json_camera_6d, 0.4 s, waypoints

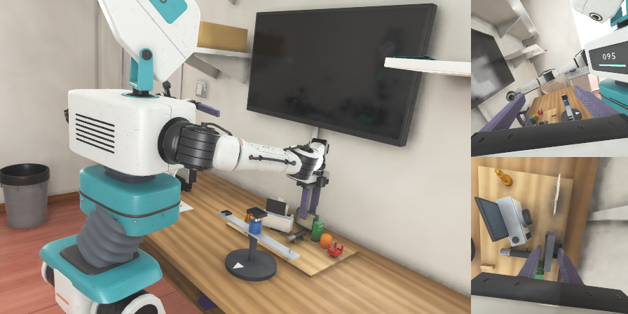R 270 214 1318, -9 96 26, 77 -10 63, 42. L -120 -140 1251, 68 32 -66, -73 30 -61, 128. Base. Camera 600, 9 -96 -26
{"right": {"position": [0.270, 0.214, 1.318], "rotation": [-0.634, -0.260, 0.728, 0.768, -0.096, 0.634], "gripper": 0.042}, "left": {"position": [-0.120, -0.140, 1.251], "rotation": [-0.005, -0.899, -0.437, -0.735, 0.300, -0.609], "gripper": 0.128}, "base": [0.000, 0.000, 0.000]}

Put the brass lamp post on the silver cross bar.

{"right": {"position": [0.270, 0.217, 1.318], "rotation": [-0.634, -0.260, 0.728, 0.767, -0.098, 0.633], "gripper": 0.002}, "left": {"position": [-0.120, -0.140, 1.251], "rotation": [-0.005, -0.899, -0.437, -0.733, 0.300, -0.610], "gripper": 0.128}, "base": [0.000, 0.000, 0.000]}
